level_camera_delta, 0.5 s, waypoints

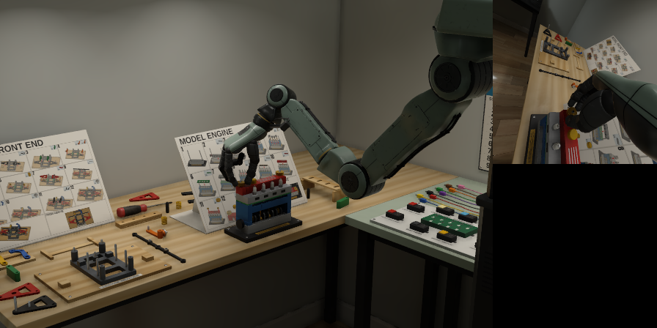R -18 658 2016, 0 100 1, -98 0 -17, 19, tips 20 36 149, 31 74 150, 8 75 150, -14 48 80. Base. Camera 1648, 0 29 96, 100 0 0

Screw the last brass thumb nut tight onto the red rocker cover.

R499501499500500500481t502525491i497489496m499489494r500501494 B500500500
